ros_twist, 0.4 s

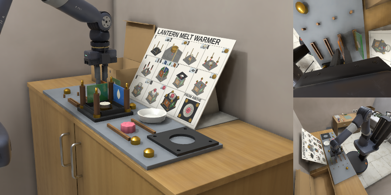R 546 114 78, 1 -1 -100, 100 0 1, 14. Base. Camera -37 -1075 414, 53 80 -29, 84 -55 1

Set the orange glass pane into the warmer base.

twist: {linear: {x: 0.000, y: 0.000, z: 0.000}, angular: {x: 0.00, y: 0.00, z: 0.00}}
gripper: {position: 0.000}
cmd_vel: {linear: {x: 0.000, y: 0.000}, angular: {z: 0.000}}
